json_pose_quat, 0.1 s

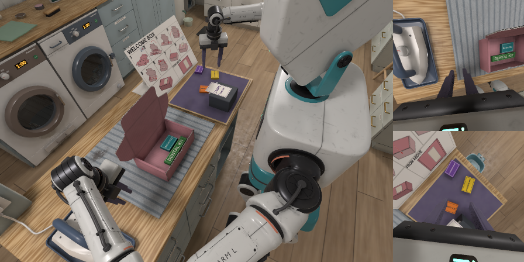R 464 -440 135, 7 -11 -99, -87 -50 -1, 68. L 479 328 142, -1 -21 -98, -7 -98 21, 26. Base. Camera 159 460 791, 25 -56 -79, -92 -38 -2
{"right": {"position": [0.464, -0.440, 0.135], "rotation": [0.030, 0.864, -0.499, 0.059], "gripper": 0.068}, "left": {"position": [0.479, 0.328, 0.142], "rotation": [0.104, 0.994, -0.033, -0.002], "gripper": 0.026}, "base": [0.000, 0.000, 0.000]}

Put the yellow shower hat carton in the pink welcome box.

{"right": {"position": [0.466, -0.489, 0.128], "rotation": [0.038, 0.837, -0.543, 0.057]}, "left": {"rotation": [0.103, 0.994, -0.033, -0.002]}}
